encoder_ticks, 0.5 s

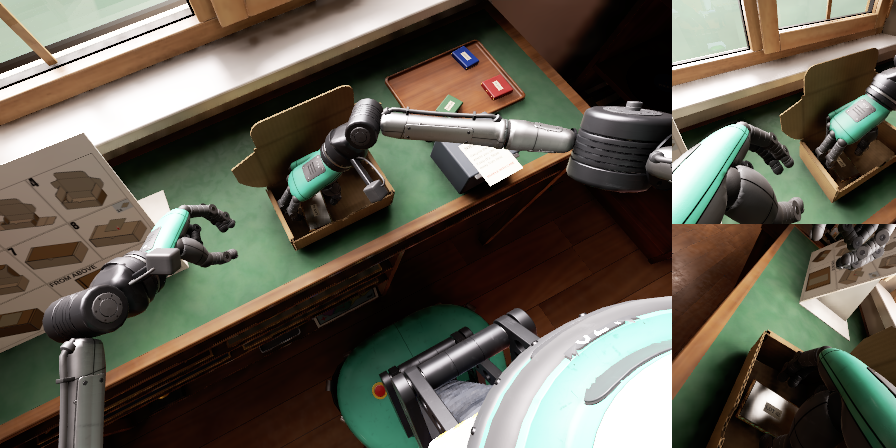R joints 52 10 -69 68 70 -54 -37, 469 106 820, 0 0 -100, 15 99 0, 62, tips 15 10 124, 24 85 125, 6 88 126, -10 40 65, -22 39 58. L joints -9 59 4 113 84 -52 11, 428 265 945, -9 -53 -85, -99 17 0, 33, tips 15 -22 124, 24 -71 125, 6 -71 125, -10 -40 66, -21 -40 59. Torso joints 326. Base. Camera 176 174 1476, 34 -12 -93, -45 -89 -5
2636,2157,1265,2817,2839,1436,1622,62,15,10,124,24,85,125,6,88,126,-10,40,65,-22,39,58,1950,2717,2091,3332,3002,1452,2168,33,15,-22,124,24,-71,125,6,-71,125,-10,-40,66,-21,-40,59,326,0,0,2048

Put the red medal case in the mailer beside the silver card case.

2642,2360,1302,3086,2854,1367,1734,60,15,9,124,24,84,125,6,85,126,-10,40,65,-22,39,59,1949,2718,2092,3333,3002,1452,2169,33,15,-23,124,24,-71,125,6,-71,125,-10,-40,66,-21,-40,59,326,0,0,2048
